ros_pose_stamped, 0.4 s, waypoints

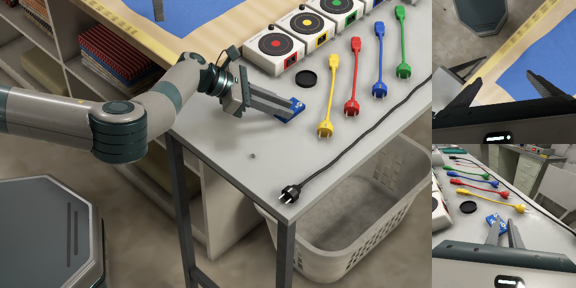R 819 -189 31, 84 -7 -53, -8 -100 0, 20. L 550 162 129, 0 0 -100, 0 100 0, 128. Camera 546 -1374 1235, 6 67 -74, 99 -13 -4
right_pose: {position: {x: 0.8185, y: -0.1894, z: 0.0311}, orientation: {x: 0.874, y: -0.037, z: 0.484, w: 0.021}}
right_gripper: {position: 0.0202}
left_pose: {position: {x: 0.5501, y: 0.1616, z: 0.1290}, orientation: {x: 0.001, y: -1.000, z: -0.001, w: 0.001}}
left_gripper: {position: 0.1280}

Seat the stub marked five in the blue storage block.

right_pose: {position: {x: 0.8147, y: -0.1844, z: 0.0443}, orientation: {x: 0.885, y: -0.065, z: 0.460, w: 0.032}}
right_gripper: {position: 0.0264}
left_pose: {position: {x: 0.5501, y: 0.1616, z: 0.1285}, orientation: {x: 0.001, y: -1.000, z: -0.001, w: 0.001}}
